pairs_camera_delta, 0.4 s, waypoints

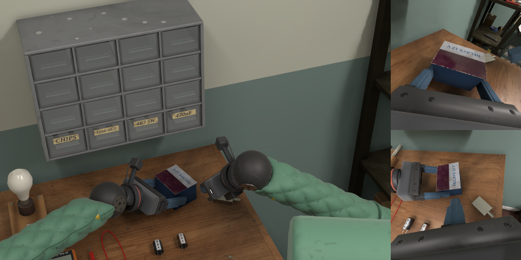R 26 143 1606, -47 26 84, 72 -43 54, 0. L -68 160 1682, 66 -2 75, 69 42 -59, 86. Camera 1176, -2 -79 -61

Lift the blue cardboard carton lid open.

R: position x=+2 y=-1 z=-1 | L: position x=+2 y=-1 z=+0 rotation rx=-0.1 ry=-0.5 rz=-0.4 grip=-5
